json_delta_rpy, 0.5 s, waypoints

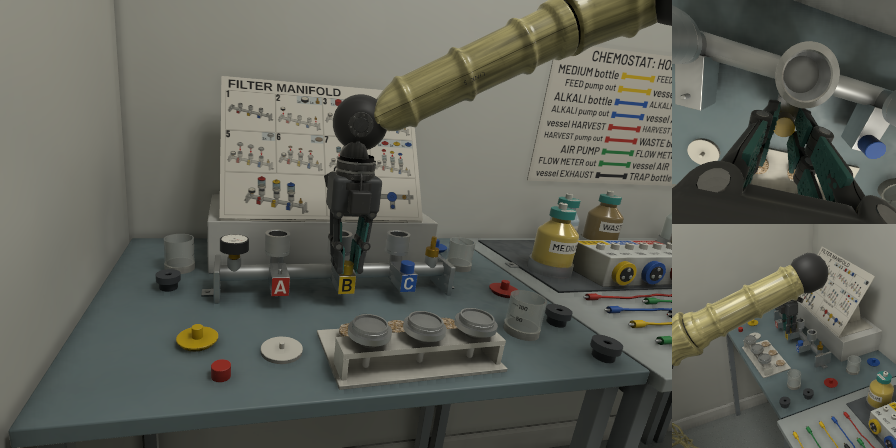R 774 -111 89, 0 0 -100, -35 -94 0, 21. Camera 215 298 362, 79 -54 -29, -54 -84 8

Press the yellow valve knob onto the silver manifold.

{"arm": {"position": {"x": -0.8, "y": -0.5, "z": -16.5}, "rotation": {"roll": 0.4, "pitch": 0.0, "yaw": 0.1}, "grip": 0.10}}
